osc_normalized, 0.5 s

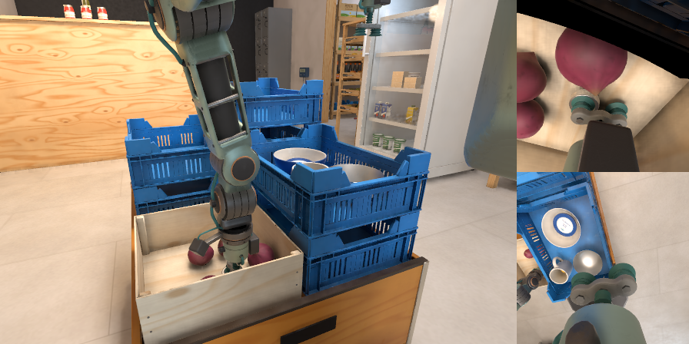R 624 -215 895, 0 0 -100, 0 -100 0, 40. L 488 194 394, 2 1 -100, -100 -10 -3, 0. Camera 4 342 816, 87 -36 -33, -39 -92 -1

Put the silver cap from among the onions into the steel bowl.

[0.000, 0.000, 0.000, 0.000, 0.000, 0.000, -1.00, 0.016, -0.051, 0.430, -0.048, 0.033, 0.040, 1.00]
